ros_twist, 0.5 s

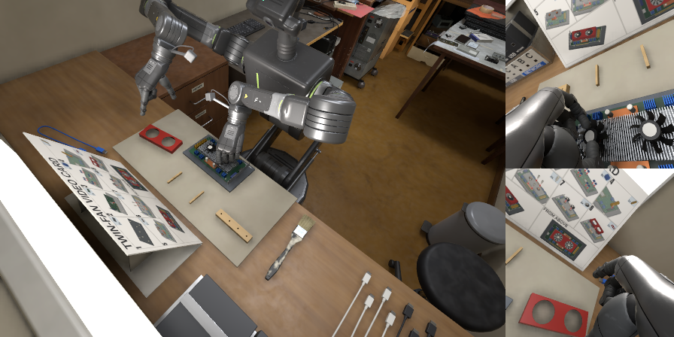R 479 -197 981, 1 0 -100, 100 0 1, 71, tips 16 -12 123, 16 106 124, 7 44 74, -10 40 66, -21 39 60. L 418 47 861, 0 1 -100, -92 -38 0, 9, tips 18 -30 106, 18 -63 108, 7 -44 67, -10 -42 59, -22 -40 54. Base. Camera 786 416 1531, -48 -33 -81, -66 75 9

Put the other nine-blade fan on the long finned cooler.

right_twist: {linear: {x: 0.004, y: -0.002, z: 0.004}, angular: {x: 0.00, y: 0.00, z: 0.05}}
right_gripper: {position: 0.056}
right_thumb: {thumb_x: 0.000, thumb_y: 0.025, thumb_z: 0.004}
right_index: {index_x: 0.000, index_y: -0.021, index_z: 0.004}
right_middle: {middle_x: 0.000, middle_y: 0.000, middle_z: 0.000}
right_ring: {ring_x: 0.000, ring_y: 0.000, ring_z: 0.000}
right_little: {little_x: 0.000, little_y: 0.000, little_z: 0.000}
left_twist: {linear: {x: -0.002, y: -0.002, z: -0.004}, angular: {x: 0.00, y: 0.00, z: 0.00}}
left_gripper: {position: 0.005}
left_thumb: {thumb_x: 0.000, thumb_y: 0.000, thumb_z: 0.000}
left_index: {index_x: 0.000, index_y: 0.000, index_z: 0.000}
left_middle: {middle_x: 0.000, middle_y: 0.000, middle_z: 0.000}
left_ring: {ring_x: 0.000, ring_y: 0.000, ring_z: 0.000}
left_little: {little_x: 0.000, little_y: 0.000, little_z: 0.000}
cmd_vel: {linear: {x: 0.000, y: 0.000}, angular: {z: 0.000}}
